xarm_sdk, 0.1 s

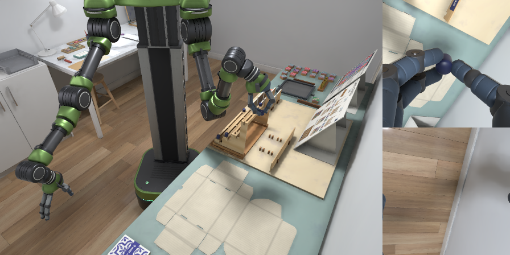R 691 -325 -9, 19 -3 -98, 96 -22 19, 126, tips 0 -75 146, 12 74 147, -12 74 147. L 424 513 337, 8 26 -96, 10 96 27, 7, tips 0 13 145, 12 -12 146, -12 -11 147. Base. Camera 1291 338 914, -78 -10 -61, -11 99 -3
right.set_servo_cartesian([691.1, -325.5, -8.9, 169.1, -0.5, 77.1])
right.set_gripper_position(850)
right.move_thumb(0.0, -74.9, 145.6)
right.move_index(11.5, 73.6, 146.7)
right.move_middle(-11.5, 73.6, 146.7)
left.set_servo_cartesian([424.0, 513.1, 336.7, 164.5, 3.2, 173.1])
left.set_gripper_position(47)
left.move_thumb(0.0, 12.9, 144.8)
left.move_index(11.5, -11.6, 146.5)
left.move_middle(-11.5, -10.7, 146.7)
base.move(0.0, 0.0, 0.0)

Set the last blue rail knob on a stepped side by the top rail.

right.set_servo_cartesian([691.3, -325.4, -9.0, 169.0, -0.5, 77.1])
left.set_servo_cartesian([381.5, 466.7, 372.6, 156.4, 0.1, 175.4])
left.set_gripper_position(0)
left.move_thumb(0.0, 4.6, 142.1)
left.move_index(11.5, -2.9, 142.7)
left.move_middle(-11.5, -3.2, 143.8)
base.move(0.1, -0.1, 0.0)
